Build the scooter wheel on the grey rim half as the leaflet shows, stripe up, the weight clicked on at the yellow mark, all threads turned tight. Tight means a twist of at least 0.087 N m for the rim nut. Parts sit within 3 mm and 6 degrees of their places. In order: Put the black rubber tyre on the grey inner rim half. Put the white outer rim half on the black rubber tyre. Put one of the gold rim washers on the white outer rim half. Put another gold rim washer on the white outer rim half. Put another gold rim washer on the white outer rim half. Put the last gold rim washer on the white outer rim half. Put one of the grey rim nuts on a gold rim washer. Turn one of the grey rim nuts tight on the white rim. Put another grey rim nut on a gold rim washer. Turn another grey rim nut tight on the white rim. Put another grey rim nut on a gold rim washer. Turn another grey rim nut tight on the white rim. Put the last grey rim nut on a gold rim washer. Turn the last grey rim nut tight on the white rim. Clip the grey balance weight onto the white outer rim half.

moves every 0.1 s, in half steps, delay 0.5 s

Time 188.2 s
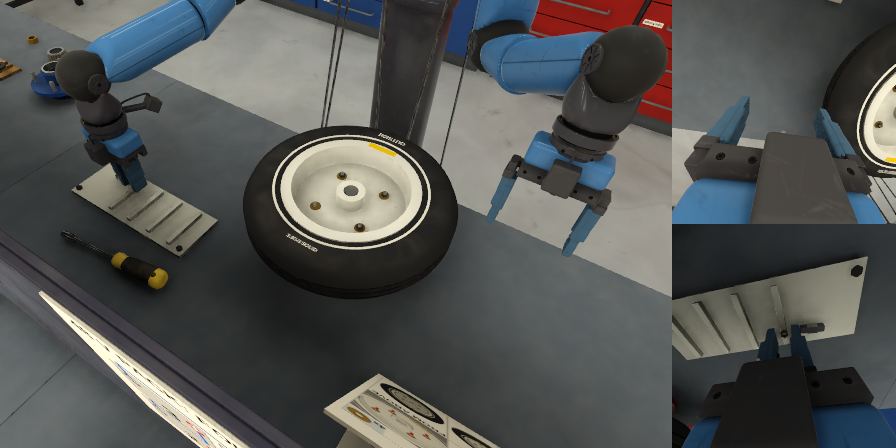C551 R408659398500600500416501555021e454586462 L570620341487597479415500553094e573597426

hold
hold
hold
hold
hold
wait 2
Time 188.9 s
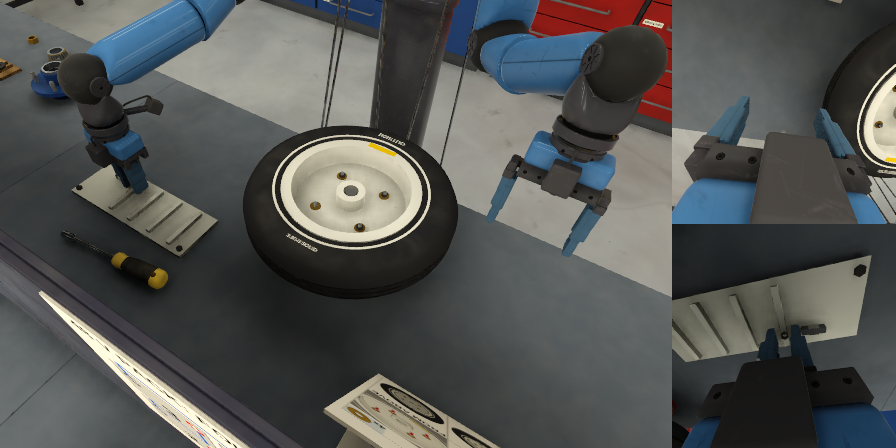C551 R407659398500600500416501554014e454586462 L570620341487597479415500553094e573597426

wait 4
R504484498500498500500
R510464496500492500500
R522438494500476500500
R540418490500456500500
R560408481500434500500
R574408475502418500500
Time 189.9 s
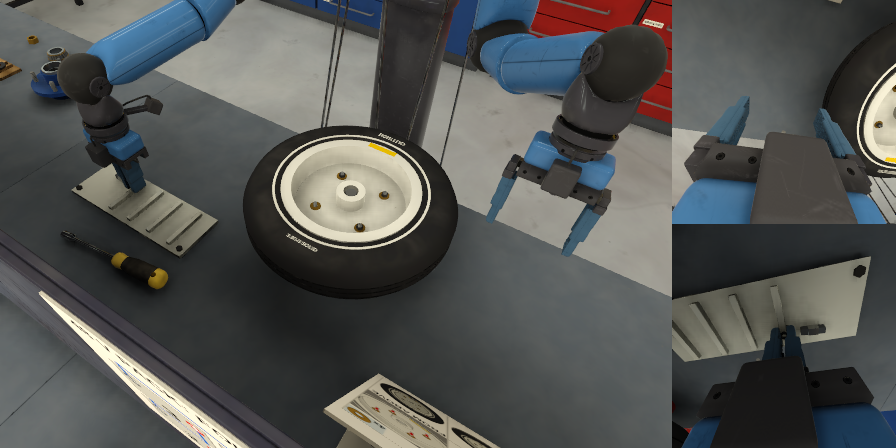C551 R407659398500600500416500554009e454586462 L570620341487597479415500553094e573597426

R580416473502408500500
R582428473502406500500
R584456473502404498500
R584480471502404498500
R582494471500406500500
